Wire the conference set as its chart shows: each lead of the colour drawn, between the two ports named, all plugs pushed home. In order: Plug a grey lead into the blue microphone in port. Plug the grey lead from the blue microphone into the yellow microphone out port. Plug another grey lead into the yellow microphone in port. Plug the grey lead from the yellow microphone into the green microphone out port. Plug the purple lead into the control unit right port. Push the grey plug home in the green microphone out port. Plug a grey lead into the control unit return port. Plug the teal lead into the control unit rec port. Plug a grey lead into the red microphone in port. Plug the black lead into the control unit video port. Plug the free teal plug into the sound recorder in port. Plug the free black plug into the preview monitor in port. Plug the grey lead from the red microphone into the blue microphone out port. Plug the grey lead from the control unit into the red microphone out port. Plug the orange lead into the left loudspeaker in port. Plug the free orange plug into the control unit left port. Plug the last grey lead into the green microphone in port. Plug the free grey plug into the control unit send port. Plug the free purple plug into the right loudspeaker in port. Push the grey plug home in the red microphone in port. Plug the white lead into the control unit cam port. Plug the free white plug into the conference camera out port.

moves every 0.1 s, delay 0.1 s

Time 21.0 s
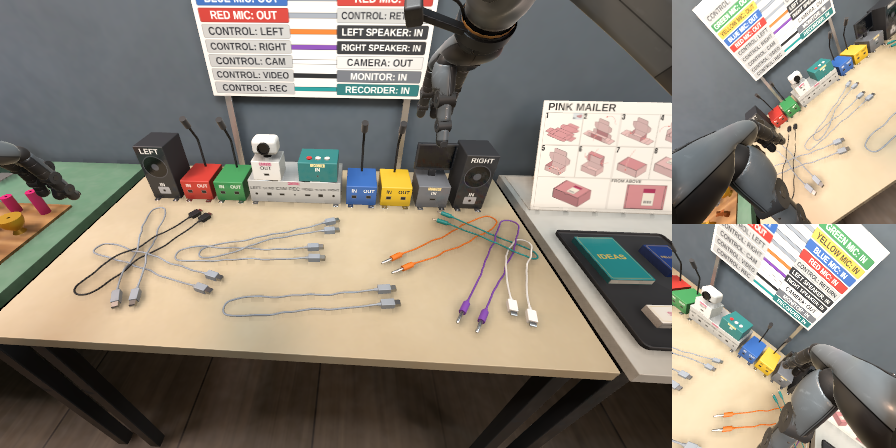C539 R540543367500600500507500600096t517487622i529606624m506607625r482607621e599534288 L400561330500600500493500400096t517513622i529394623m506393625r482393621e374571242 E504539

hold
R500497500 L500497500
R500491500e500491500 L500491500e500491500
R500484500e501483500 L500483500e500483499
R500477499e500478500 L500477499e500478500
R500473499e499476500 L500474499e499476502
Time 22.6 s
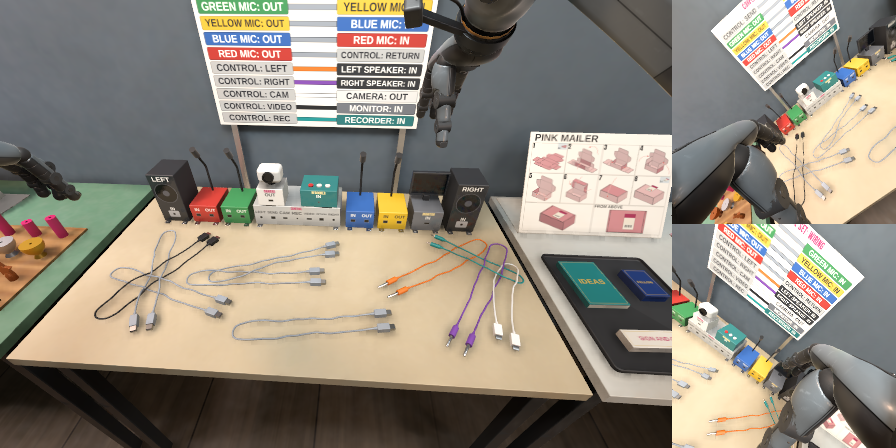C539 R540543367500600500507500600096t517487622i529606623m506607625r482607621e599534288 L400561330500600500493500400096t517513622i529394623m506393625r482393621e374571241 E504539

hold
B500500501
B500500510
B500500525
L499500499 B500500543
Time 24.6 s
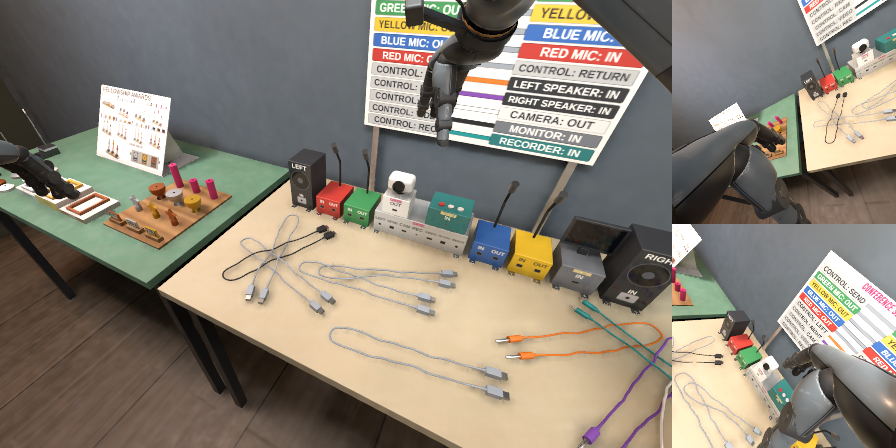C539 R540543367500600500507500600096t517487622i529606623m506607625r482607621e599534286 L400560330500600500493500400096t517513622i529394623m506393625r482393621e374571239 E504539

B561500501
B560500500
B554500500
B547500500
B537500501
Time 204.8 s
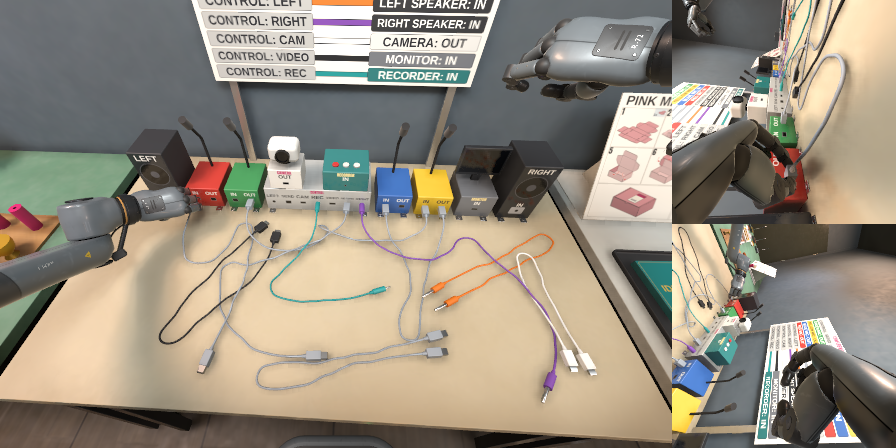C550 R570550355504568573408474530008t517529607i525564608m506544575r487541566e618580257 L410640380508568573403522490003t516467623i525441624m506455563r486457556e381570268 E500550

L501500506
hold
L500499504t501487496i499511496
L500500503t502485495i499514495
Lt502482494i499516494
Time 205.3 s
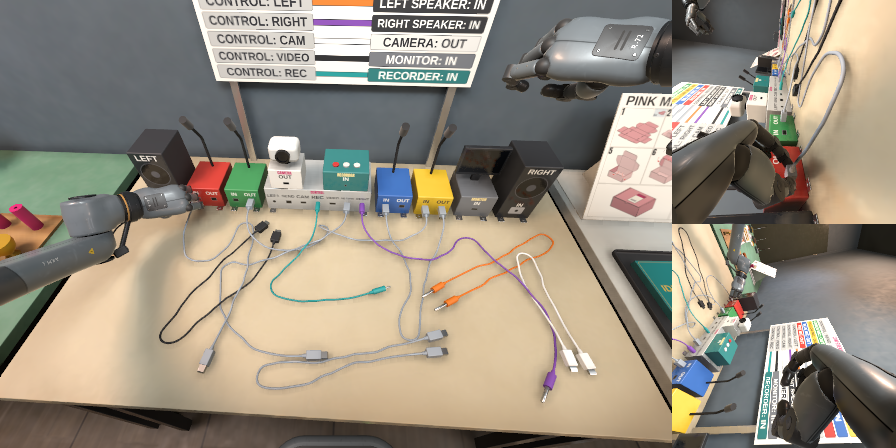C550 R570550355504568573408473530008t517529607i525564608m506544575r487541566e618580257 L410640382508568573403522490003t516467623i525441624m506455563r486457556e383571270 E500550

Lt503480493i498519492
Lt504477491i499521490
Lt504475490i498523489
hold
L500499502500500499500t505473489i498525488
L500499502500500496500t506471488i498526486
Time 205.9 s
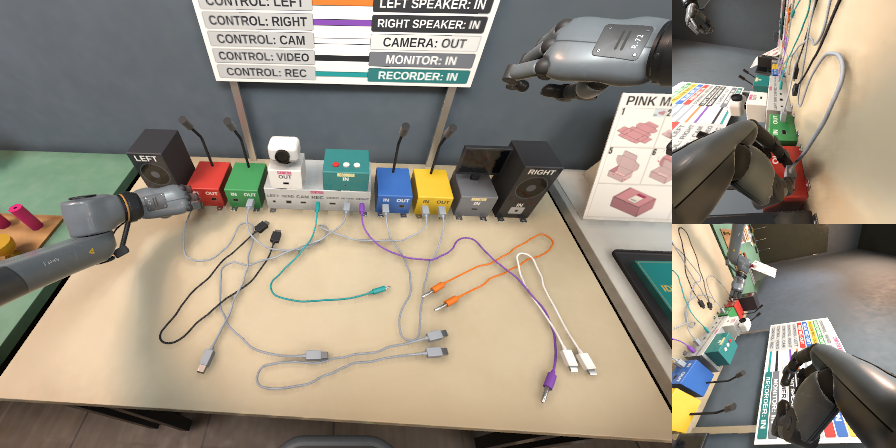C550 R570550355504568573408474530008t517529607i525564608m506544575r487541566e618580257 L410641382508568573403522490001t514466622i524442624m506455563r486457556e383571270 E500550

L500499502500500494500i498527486
L501500504t506471487
L502501506
L502501508
L502501509
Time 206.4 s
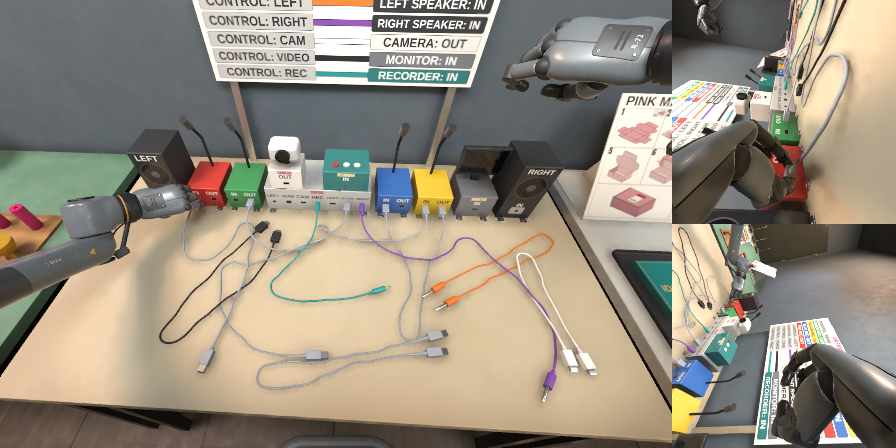C550 R570550355504568573408474530008t517529607i525564608m506544575r487541566e618580257 L410641383512568572404527490000t514466622i524442624m506455563r486457556e384573271 E500550

L502501510
L502501511
L502501513
R501502503 L503502514
L502502512
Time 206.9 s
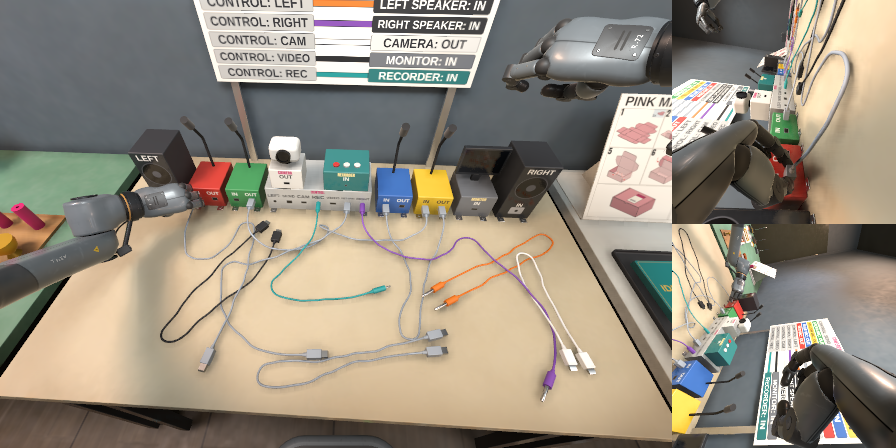C550 R570549355504568573408473529008t517529607i525564608m506544575r487541566e618581258 L410641385512568572404528490000t514466622i524442624m506455563r486457556e385574274 E500550

L502501512501500500500
hold
L501502511
L501500507
L501498502
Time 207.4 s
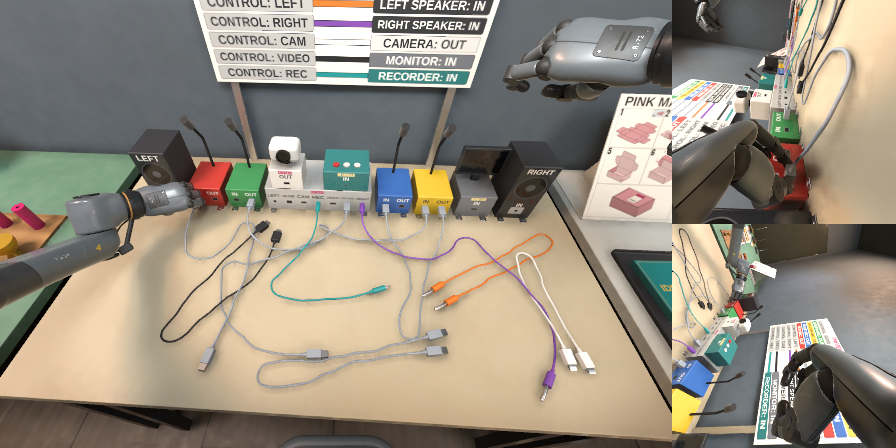C550 R570549355504568573408473529008t517529607i525564608m506544575r487541566e618581258 L410641386512568572404528490000t514466622i524442624m506455563r486457556e386574275 E500550

R499501504 L500498500
L501498499
hold
R500500500 L501498500
L500498500
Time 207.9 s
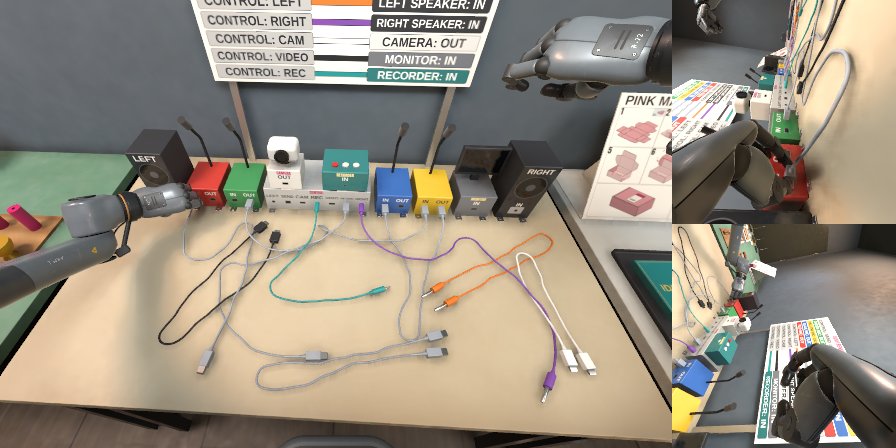C550 R570550355504568573408474530008t517529607i525564608m506544575r487541566e618580257 L410641383512568573404528490000t513466622i524442624m506455563r486457556e384573271 E500550

hold
R502500499 Lt505479492i498521490
R513500497e499505497 Lt502493498i500508497
R527500494 L500497498t500501500i500499500
R539500492 L500490494t500501500i500499500
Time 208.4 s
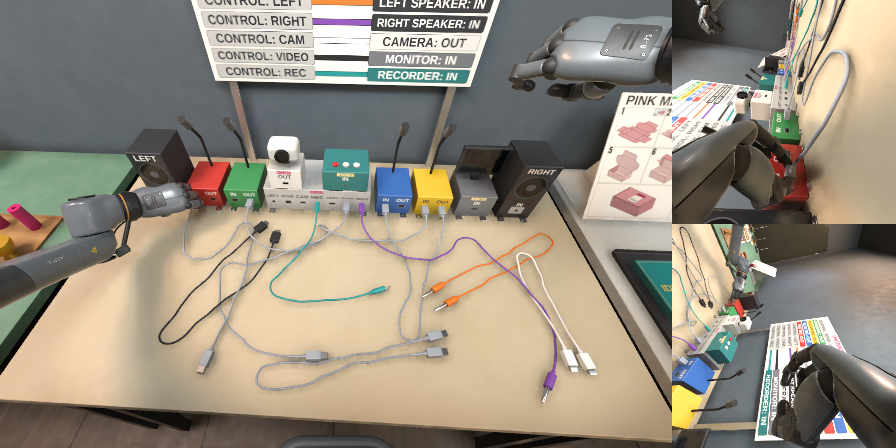C550 R573549354504568573408474529008t517529607i525564608m506544575r487541566e618581256 L410641383512568573404528490002t513466622i525441624m506455563r486457556e385573271 E500550

R545500491 L500482488i500501500
R545500490 L499475480i500500499
R541500491 L501471474t501505500i500494500m500501504r500501504
R535500493 L513472473t502509501i501491500m500500506r500501505
R528500495499501500500 L529476475t503508501i501492501m500500506r500501505
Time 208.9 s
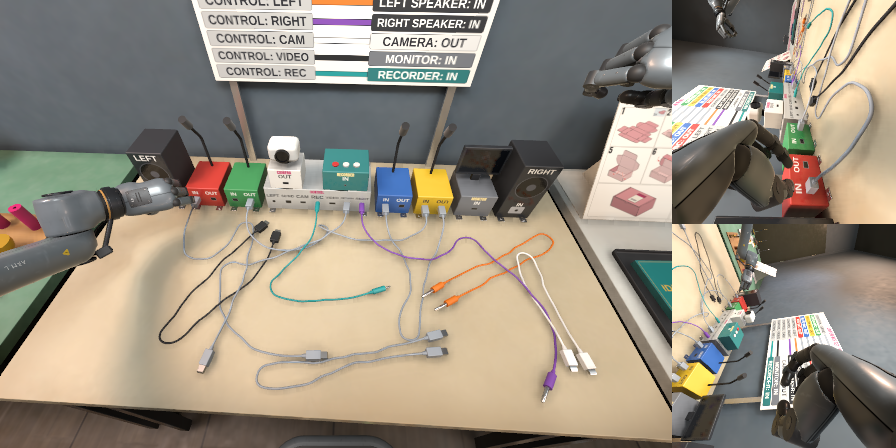C550 R596549350503568574408473529008t517529607i525564608m506544575r487541566e619583249 L410628374511567573404527490006t514469622i525438624m506456565r487458558e378565263 E500550

R517500497e500500500 L541482480t502505501m500500506r500501506
L548488485499501500500m500500505r500501505
L550493488i500499500m500500504r500501504
L551497488
L551502488500501500500t501500500r500500501
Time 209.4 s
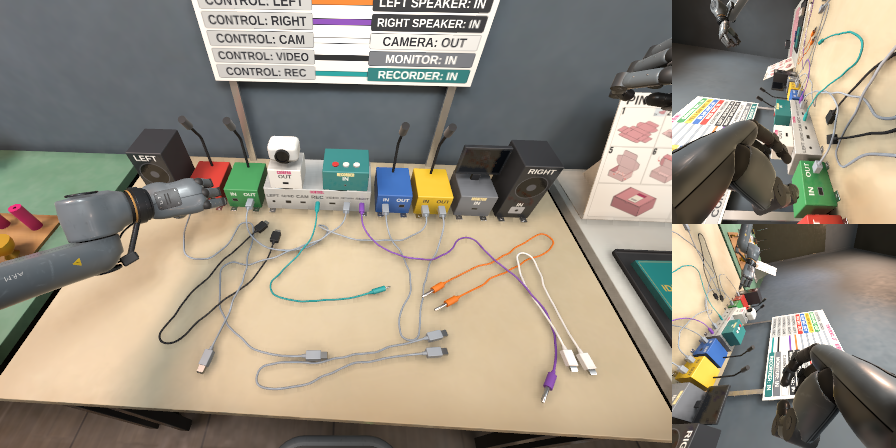C550 R602549348504568573408473530008t517529607i525564608m506544575r487541566e619583249 L435621364512568572404527490016t516476623i525431625m506456574r487460566e374559255 E500550

L550506489m500500501
L545513491
L538519493
L527524495
L516525497
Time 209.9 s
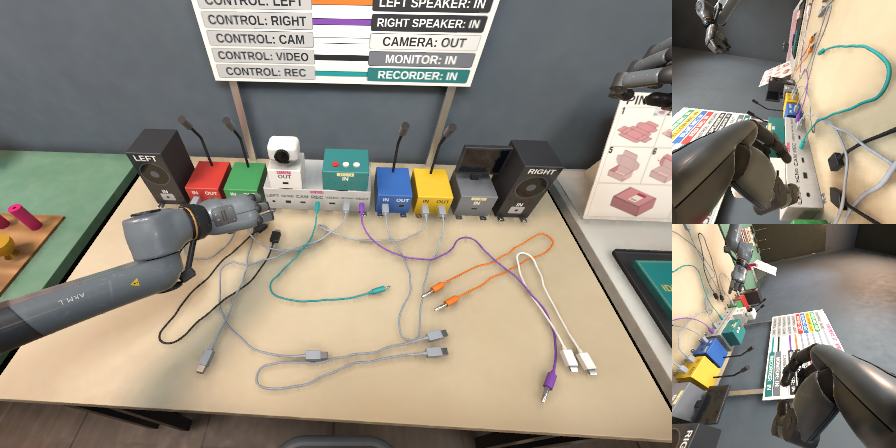C550 R602549348504568573409473530008t517529607i525564608m506544575r487541566e619583249 L459627359513568572404527491016t517476623i526431625m506456575r487460566e378572257 E500550

L509522498
L505517499500500501500
L503510499
L501504500
hold
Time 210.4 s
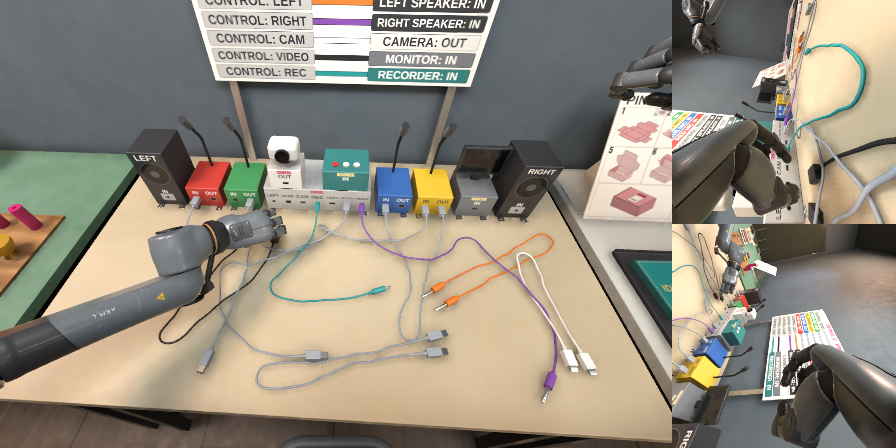C550 R602549348504568573408473530008t517529607i525564608m506544575r487541566e619583249 L463636359512568572404526491016t517476623i526431625m506456575r487460566e382582258 E500550

L500500500
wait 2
L501507501
L503513502500501500500
L503516502
L502515502
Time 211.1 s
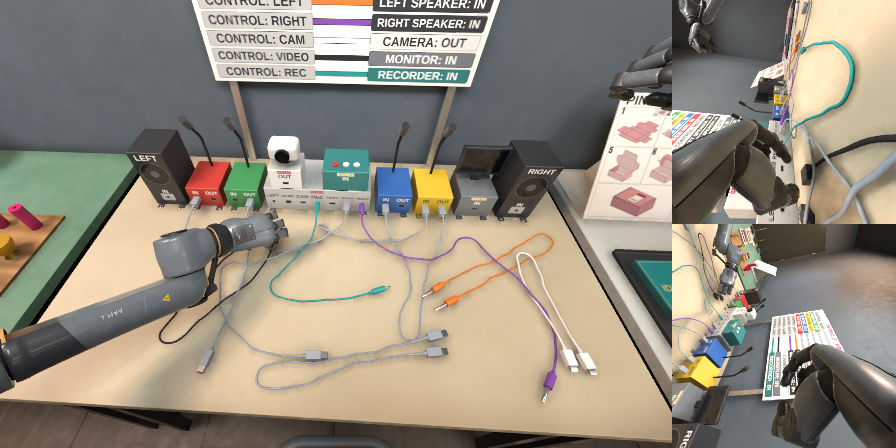C550 R602549348504568573409473530008t517529607i525564608m506544575r487541566e619583249 L464640359512568572404526492016t517476623i526431625m506456575r487460566e384584258 E500550

L501513501
L501509500
L500507500
L500506500
hold
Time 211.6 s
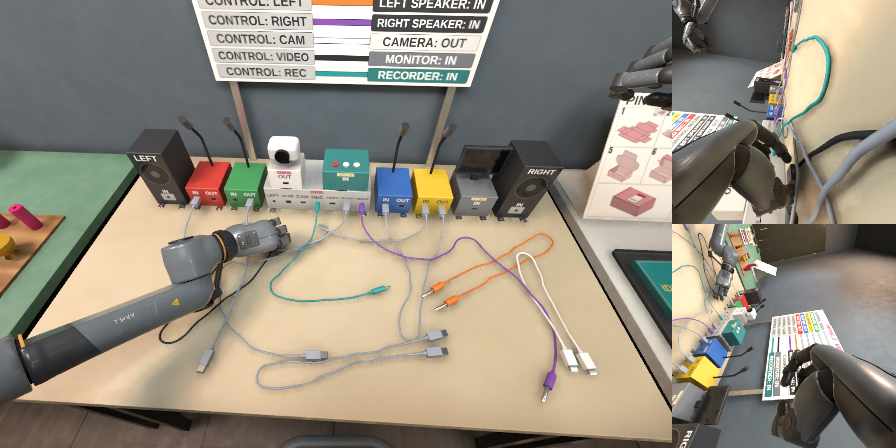C550 R602549348504568573408473530008t517529607i525564608m506544575r487541566e619583249 L464645360512568573404526492016t515475623i526431625m506456575r487460566e386588259 E500550

L499505501t503502501
Lt503499501i500502500
L499504501499500499500t503497501i500505500
Lt503496500
L500504501t503496500i500505500
Lt503495500i500505500
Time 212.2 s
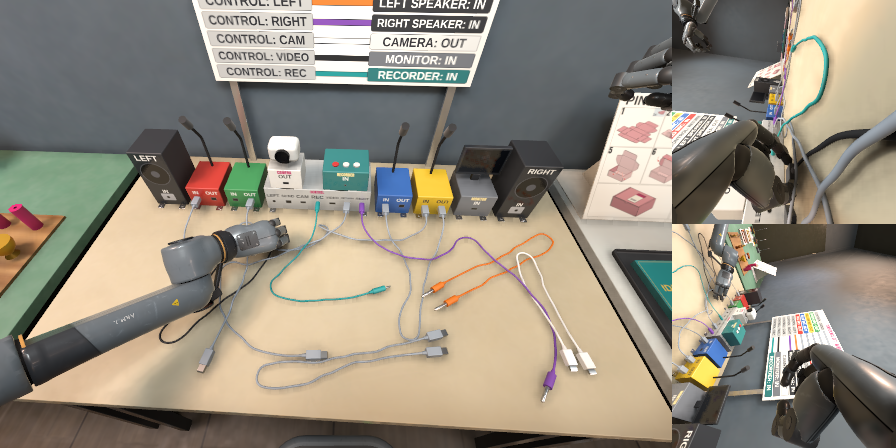C550 R602549348504568573409473530008t517529607i525564608m506544575r487541566e619583249 L464646360512568573404526492011t514473623i525435625m506456575r487460566e386589259 E500550

Li499505500
Lt503500500i500502499
Lt504489497i499512496m500500499r500500499
Lt505479494i498521492m500500497r500500497
Lt506473491i498526489
Lm500500497r500500497
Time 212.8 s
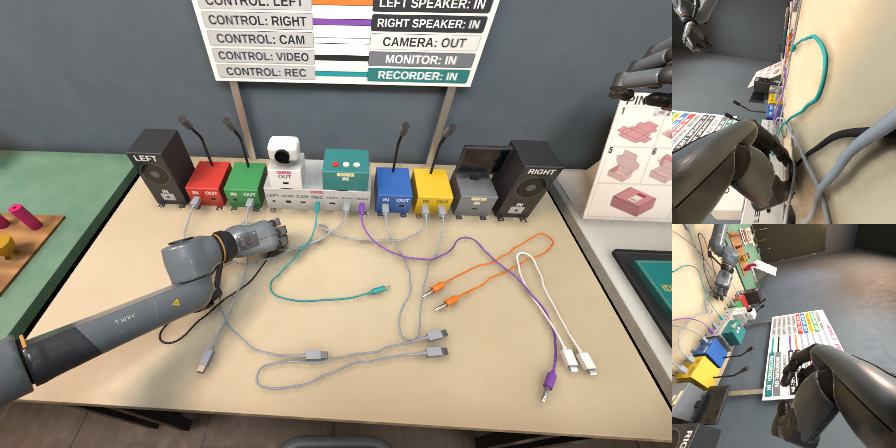C550 R602549348504568573409473530008t517529607i525564608m506544575r487541566e619583249 L464646360513568572404527492006t513470623i525440625m506456574r487460565e386589258 E500550

Lm500500497r500500497
Li498525488m500500497
Lt507474490m500500497r500500497
hold
L500501500m500500497r500499497
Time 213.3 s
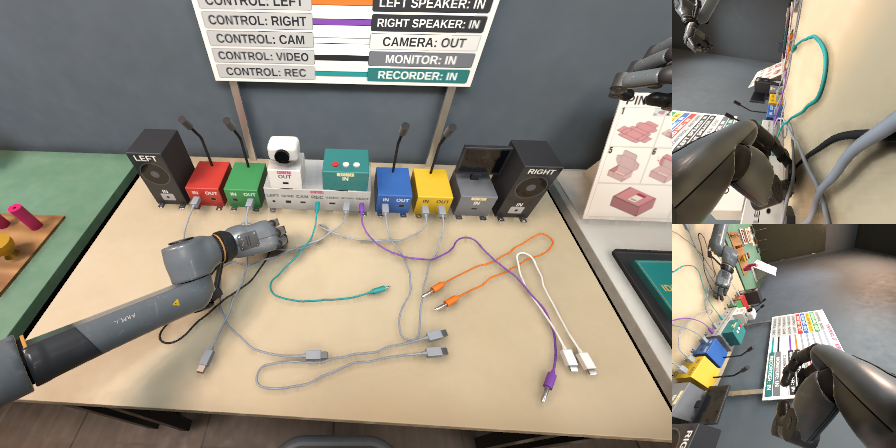C550 R602549348504568573409473530008t517529607i525564608m506544575r487541566e619583249 L464646360513568572404527492004t512469623i525440625m506456569r487460561e386589258 E500550

L500491500
L500478500
L504466501t508481494i498519492m500500497r500499498
L510462502t507489498i499512496
L527470506500499500500m500499498r500499499
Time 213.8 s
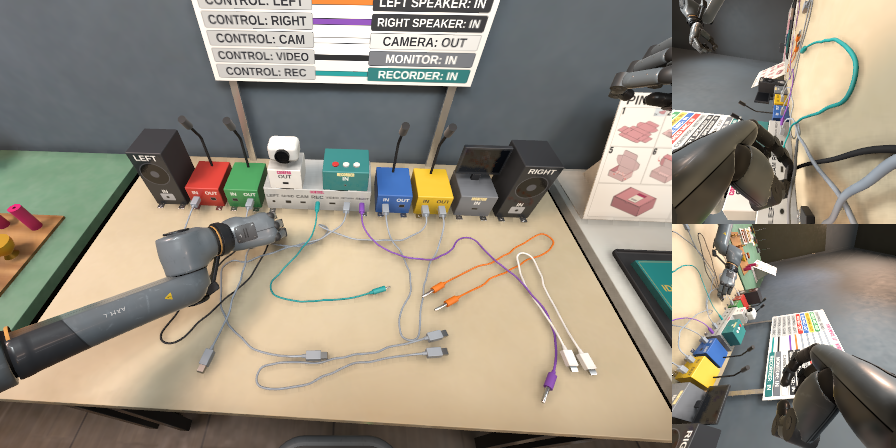C550 R602549348504568573408473530008t517529607i525564608m506544575r487541566e619583249 L465638360513568572404527492004t510468622i525440625m506456565r487458557e383583259 E500550

L543482509500498500500
L553492508500497500500t505485496i499514495
L554499505500497500500t505482495i499516494
L550503505500497500500t505480494i499519493
L542507506500496500500t505478493i498521491
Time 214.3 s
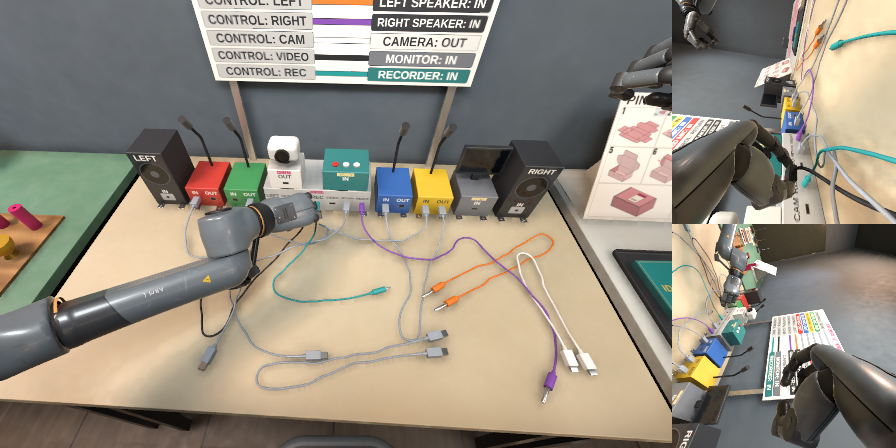C550 R602549348504568573409473530008t517529607i525564608m506544575r487541566e619583248 L487629363510568573404527488006t512469623i525440625m506455563r486457556e393588271 E500550

L524513513500496500500t506476491i498523489
L506518520500496500500t507473490i498525488
L498517519
L499513514
L500508509t509477492i498522490
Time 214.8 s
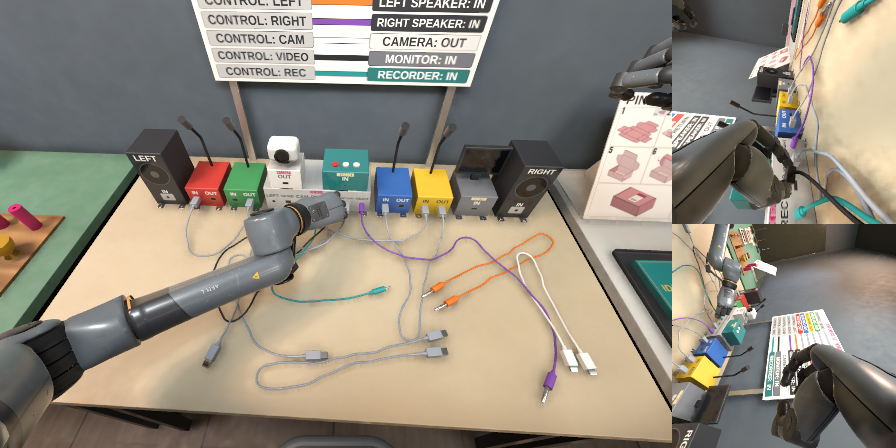C550 R602549348504568573409473530008t517529607i525564608m506544575r487541566e619583248 L498636371505568573405526482004t509468623i525441625m506455563r486457556e406598276 E500550

L500505505t509485496i499514494
L500503502t509489498i499511496
L500501501
Lt506488497
hold
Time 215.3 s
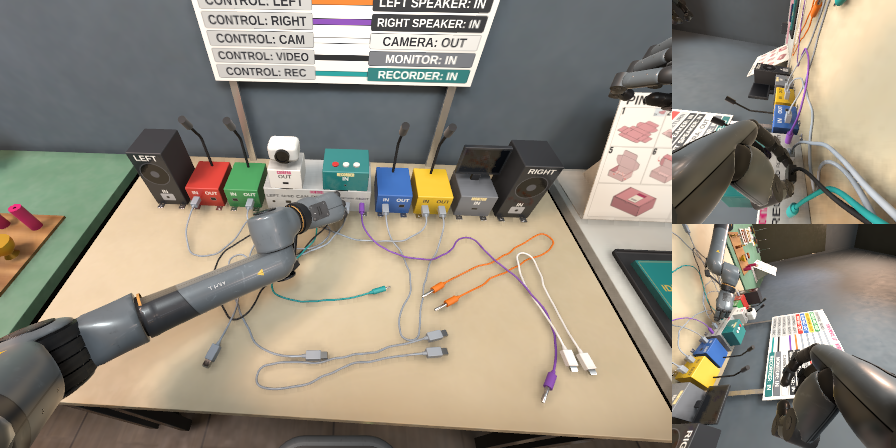C550 R602549348504568573409473530008t517529607i525564608m506544575r487541566e619583249 L498639374505568573405526482006t512470623i525440625m506455563r486457556e409599277 E500550

hold
hold
hold
L500502502499498495500t503487496
L501504504499496491500
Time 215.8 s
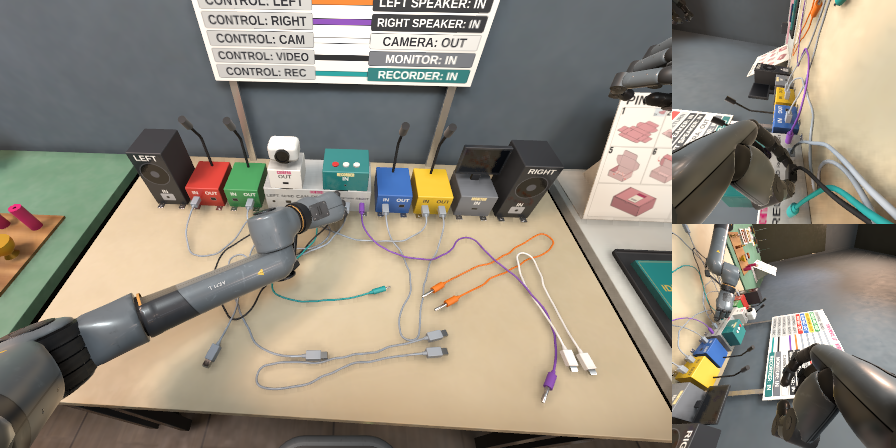C550 R602549348504568573409473530008t517529607i525564608m506544575r487541566e619583249 L498639374505568573405526482006t513469623i525440625m506455563r486457556e409599277 E500550

L500503505500497493500
L500501506
L500500506
L501500505
L500500504
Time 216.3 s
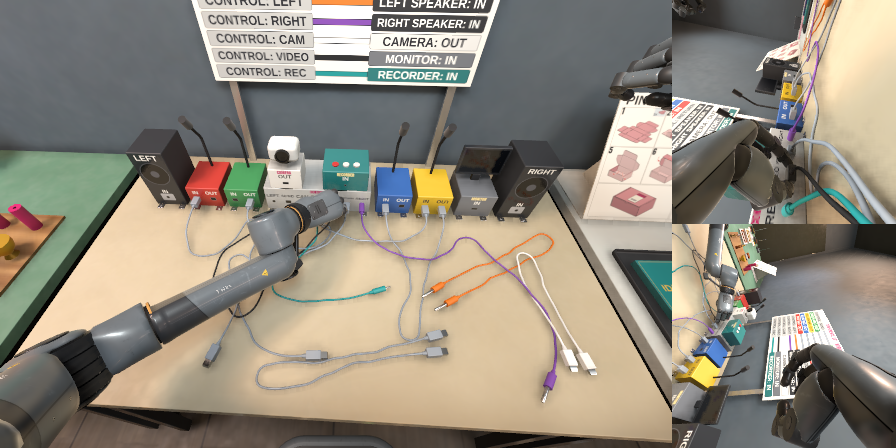C550 R602549348504568573409473530008t517529607i525564608m506544575r487541566e619583249 L499640377509568573409535478006t512469623i525440625m506455563r486457556e412604275 E500550

L500500504t504484496i499514495
Lt504482495i499517494
Lt504479493i498519492
Lt505476492i498521491
Lt506474491i498522490
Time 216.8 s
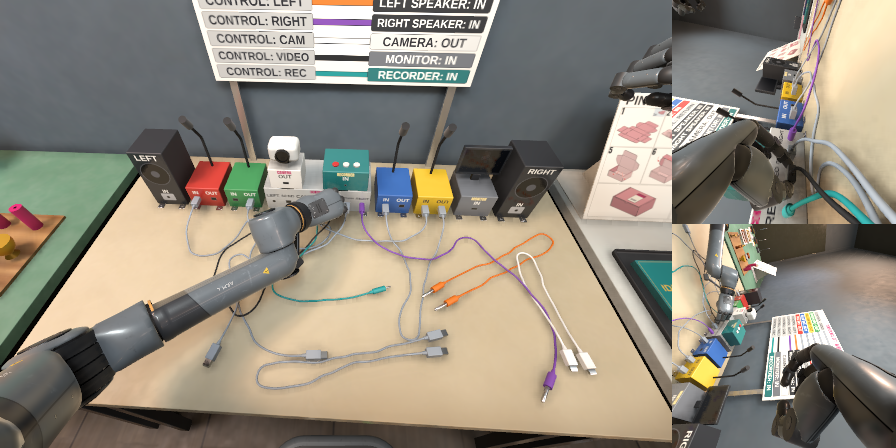C550 R602549348504568573408473530008t517529607i525564608m506544575r487541566e619583249 L499640378509568573409535478005t511469623i525441625m506455563r486457556e413603276 E500550

Lt507473490i498523489
hold
hold
L500500503500500498500
L500501503500500496500
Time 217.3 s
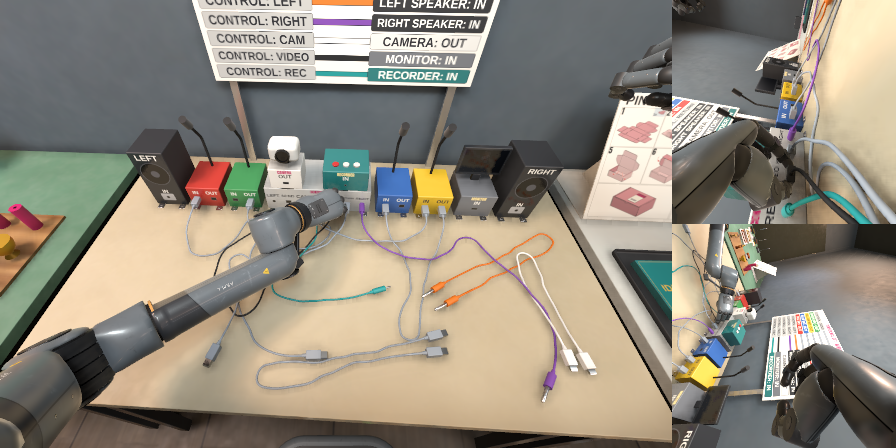C550 R602549348504568573408473530008t517529607i525564608m506544575r487541566e619583249 L499640378509568573409535478004t509468622i525441625m506455563r486457556e413604276 E500550

L500501504500500497500
L501501507
L501502509
L501502510t509474491
L501502511
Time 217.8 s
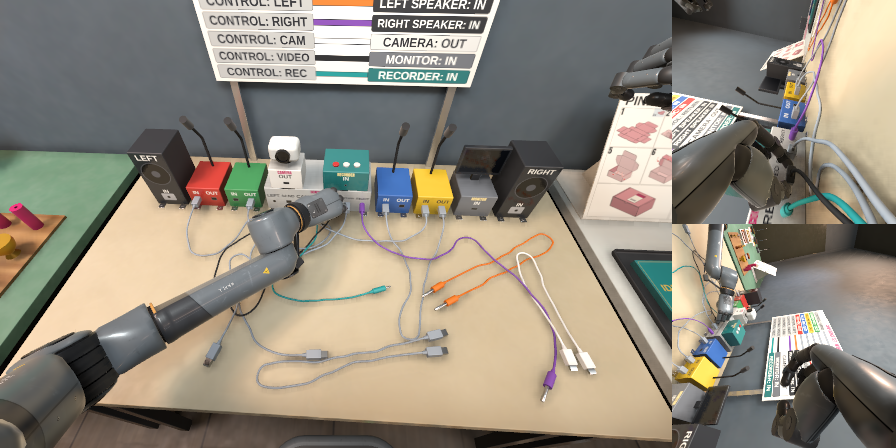C550 R602549348504568573408473530008t517529607i525564608m506544575r487541566e619583249 L499640379511568572410538478004t509469622i524442624m506455563r486457556e414605276 E500550

L501503511t510474491i498523489
L501503510
L500502509500500500500
hold
hold
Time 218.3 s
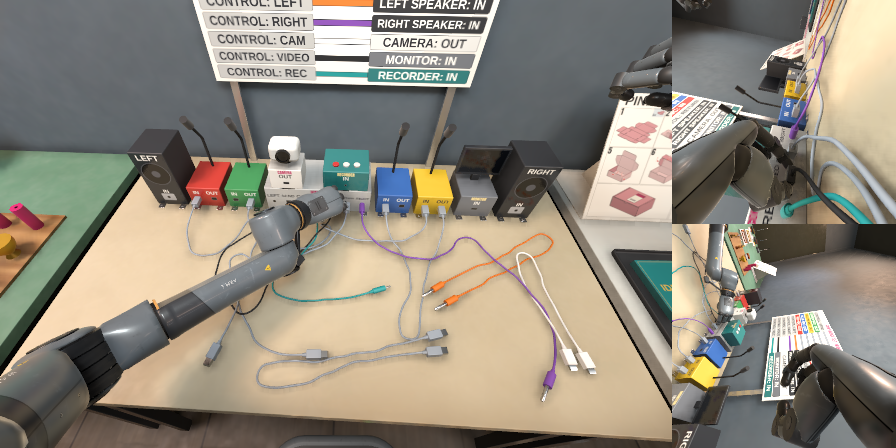C550 R602549349504568573408473530008t517529607i525564608m506544575r487541566e619583250 L499640381511568572410539478004t509470623i524443624m506455563r486457556e415604277 E500550

L500501504
L499500501
L499500499
L500500497
hold
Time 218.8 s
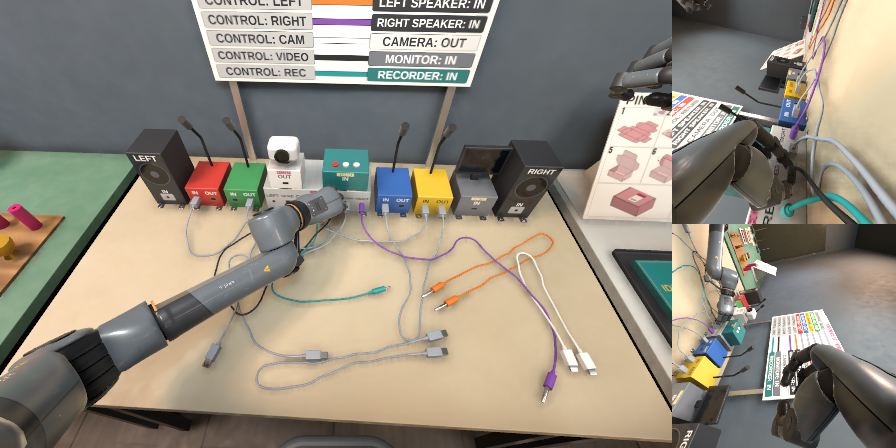C550 R602549348504568573409473530008t517529607i525564608m506544575r487541566e619583249 L499640379511568572410538478005t509469623i524442624m506455563r486457556e414604275 E500550

R499499500 L500499498
hold
hold
Lt508480494i499519492
Lt503493499i500507498
Lt500501500i500499500
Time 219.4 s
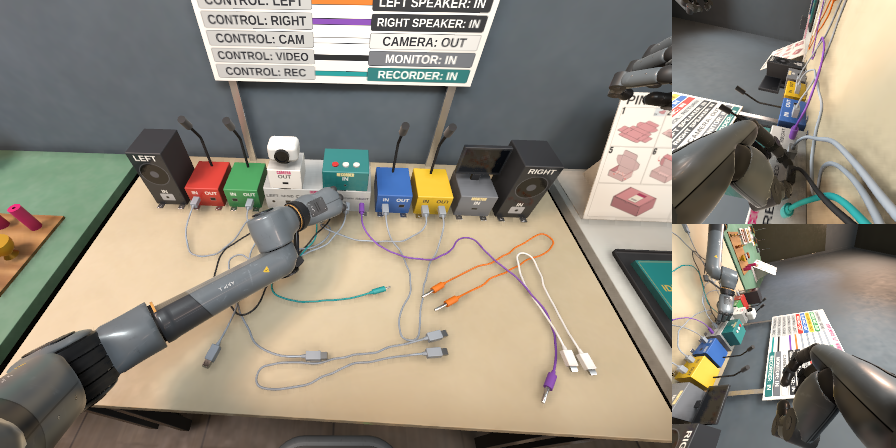C550 R602549349504568573409473530008t517529607i525564608m506544575r487541566e619583249 L499640379511568572410539478004t509469622i525441625m506455563r486457556e414604275 E500550

R501500499 Lt500501500
Lt500502500i500499500
R500500499 Lt500502500i500498500
Lt502505500i501494500m500501502r500501502
Lt505505500i501493499m500501505r500501505
Lt506503501i501493500m500500506r500501505
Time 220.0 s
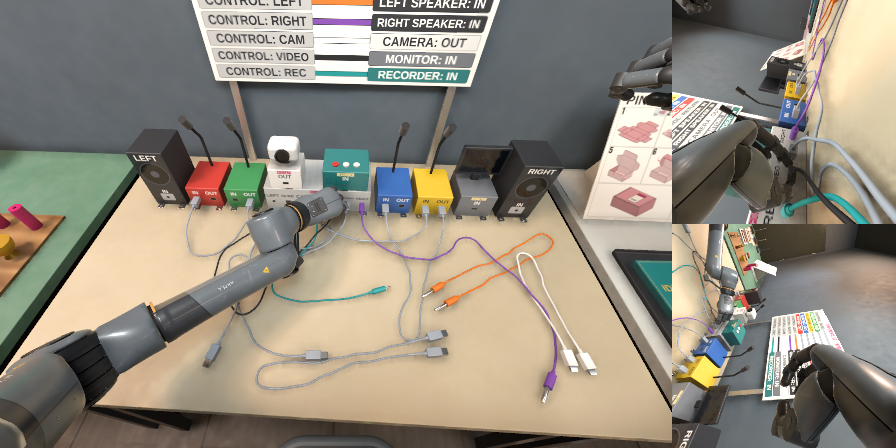C550 R602549348504568573409473530008t517529607i525564608m506544575r487541566e619583249 L499640379511568572410539478010t509473623i525438625m506455564r486458557e414604275 E500550

Lt506501501i501495500m500500506r500501506
L501499499t505500501i501495501m500500506r500501505
L501494495m500501505r500501504
L500487491t501499500
L500479485r500500501
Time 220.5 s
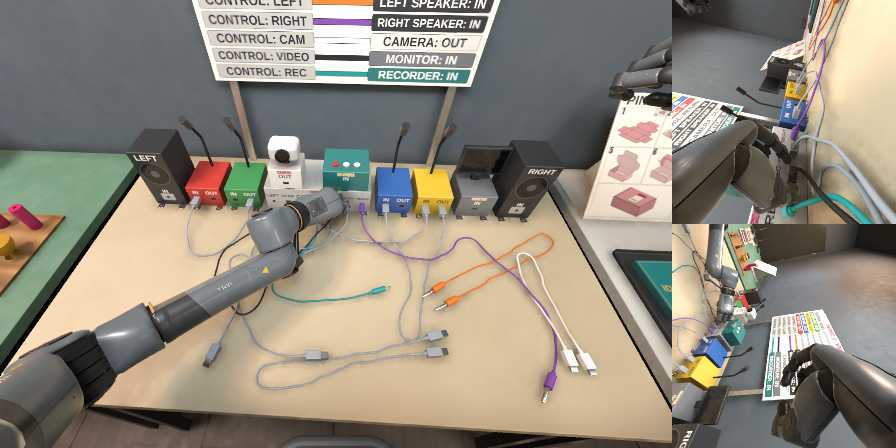C550 R602549348504568573408473530008t517529607i525564608m506544575r487541566e619583248 L499639378511568572410538478015t517476624i525432625m506456573r487460565e413604274 E500550

L499475480i500502500r500500501
L498475477
L498476477
L499479479i500501500
L499484482
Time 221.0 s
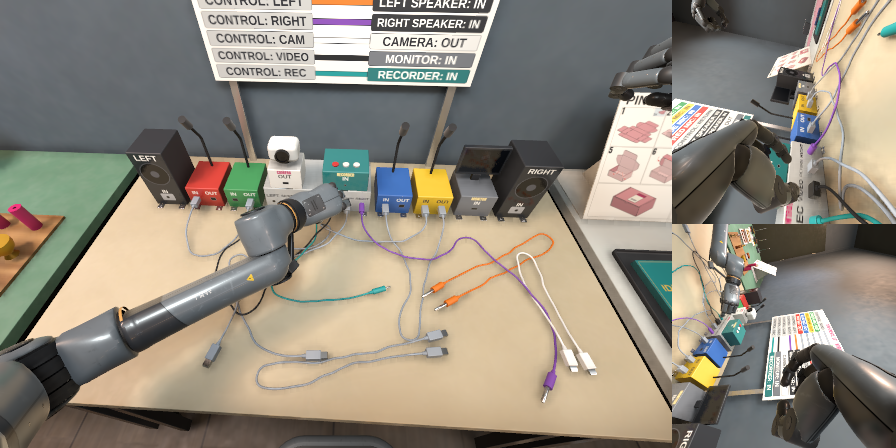C550 R602549348504568573408473530008t517529607i525564608m506544575r487541566e619583249 L498626367511568572410539478015t517475624i525432625m506457574r487460567e404601271 E500550

L499491490
hold
L500500500
hold
hold
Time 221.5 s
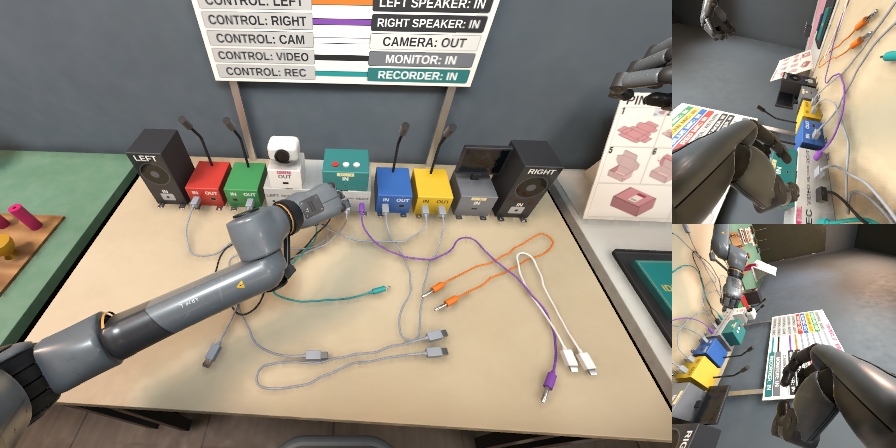C550 R602549348504568573409473530008t517529607i525564608m506544575r487541566e619583249 L498622362511568572410539478014t517475624i525432625m506457574r487460567e401599269 E500550

Lt499504501i500495501
Lt499515502i501483503
Lt499528500i502474501
Lt501531498i503472498
Lt501524496i502479496
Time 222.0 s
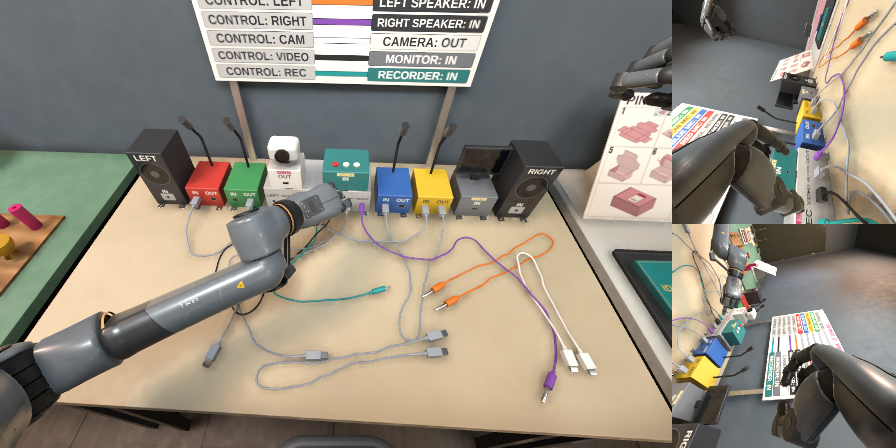C550 R602549348504568573409473530008t517529607i525564608m506544575r487541566e619583249 L498622362511568572410539478045t516495625i527411627m506457574r487460567e401599269 E500550

hold
hold
hold
hold
L505499494500508501500t500491502i500502501
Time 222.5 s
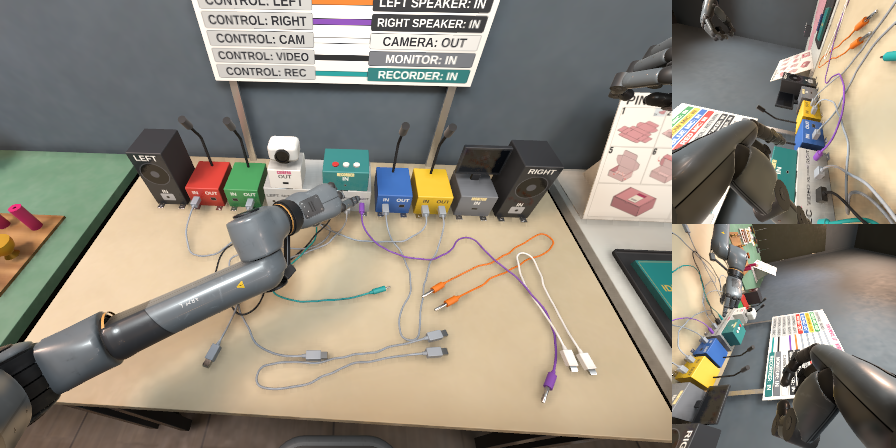C550 R602549348504568573409473530008t517529607i525564608m506544575r487541566e619583249 L498622362511568572410539478070t517512622i529395624m506457574r487460567e401599269 E500550

L509499487501516502500t499485502i499508501
L509500485501518503500t500484498i499511501
L509501484500518503500t500487493i499511500
L509500484500518503500t500489487i499511494
L509500485501519502500t500489487i499512489
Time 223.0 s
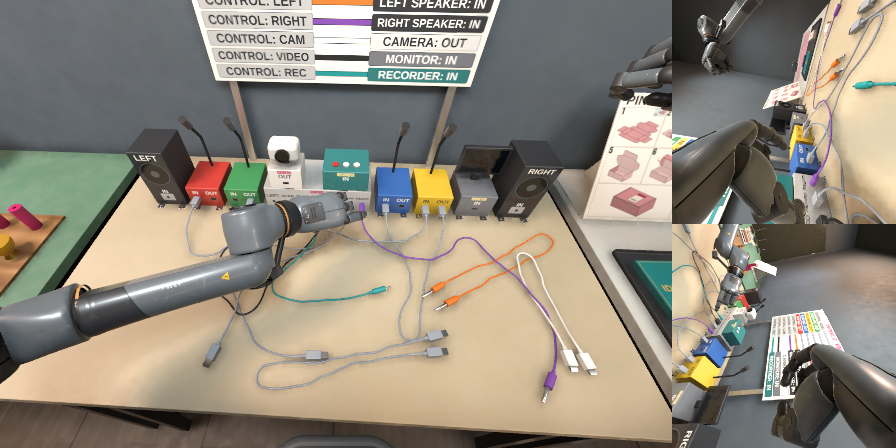C550 R602549348504568573408473530008t517529607i525564608m506544575r487541566e619583249 L503622355529568568406535505044t517493619i528408625m506457574r487460567e395587276 E500550

L509501485501519502500t500489491i499512485
L509501485500518502500t500489496i499511490
L510501485500518502500t500490499i499510495
L510502485501518503500t500495499i499510498
L509503485502519503500i499506499
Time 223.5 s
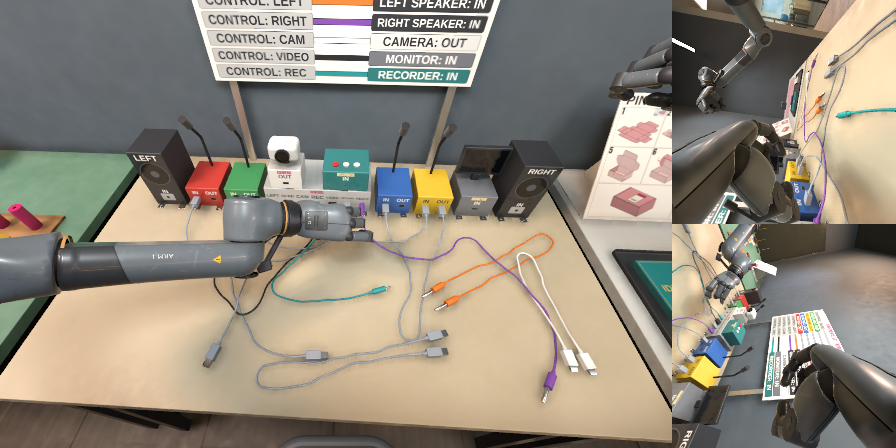C550 R602549348504568573409473530008t517529607i525564608m506544575r487541566e619583249 L509622346548568556412531537018t517476608i526428609m506457574r487460567e394567287 E500550

L510503485502519502500t500501500i499505500
L511504484501518502500t500501500i500504500
L511505483501518502500t500499500
L511507483502518502500t500496500
L512508483502518501500t500499500i500501500
